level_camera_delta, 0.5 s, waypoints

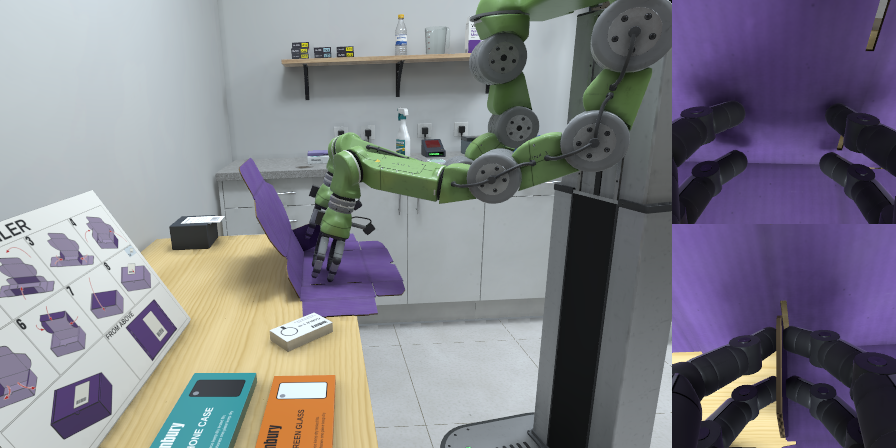R -70 354 1196, -37 93 4, -2 4 -100, 0, tips 18 -8 146, 18 6 146, -18 6 146, -18 -7 146. L -44 380 1009, -30 95 -1, 4 1 -100, 50, tips 18 33 147, 18 -32 147, -18 -33 147, -18 33 147. Base. Camera 404, -1 26 97, 100 4 0

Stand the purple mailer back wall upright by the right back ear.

R510521492499524501500t500510495i500486493m500484493r500515493 L501510498499500500501t500500500i500498501m500500500r500500500 B500500500
